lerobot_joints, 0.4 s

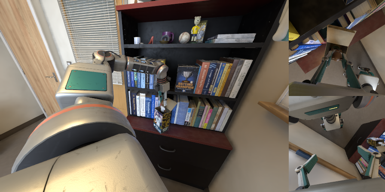R joints 154 -4 -97 57 -89 147 -170, 340 46 1413, 0 0 -100, 0 100 0, 144. L joints -25 117 17 92 -91 79 -11, 542 583 1025, 19 0 -98, 2 -100 0, 36. Torso joints 286. Camera 93 80 1404, 44 78 -44, 87 -49 0
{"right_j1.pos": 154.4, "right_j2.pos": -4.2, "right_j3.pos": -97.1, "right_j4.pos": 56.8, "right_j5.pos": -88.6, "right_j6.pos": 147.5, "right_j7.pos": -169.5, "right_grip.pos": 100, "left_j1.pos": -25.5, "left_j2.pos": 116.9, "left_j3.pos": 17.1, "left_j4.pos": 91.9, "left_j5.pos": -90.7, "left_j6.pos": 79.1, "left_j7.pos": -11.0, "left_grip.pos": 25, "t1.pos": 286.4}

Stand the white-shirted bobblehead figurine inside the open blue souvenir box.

{"right_j1.pos": 154.3, "right_j2.pos": -4.1, "right_j3.pos": -97.1, "right_j4.pos": 56.9, "right_j5.pos": -88.5, "right_j6.pos": 147.5, "right_j7.pos": -169.5, "right_grip.pos": 100, "left_j1.pos": -35.0, "left_j2.pos": 114.0, "left_j3.pos": 18.4, "left_j4.pos": 93.8, "left_j5.pos": -92.6, "left_j6.pos": 68.4, "left_j7.pos": -4.7, "left_grip.pos": 22, "t1.pos": 286.5}
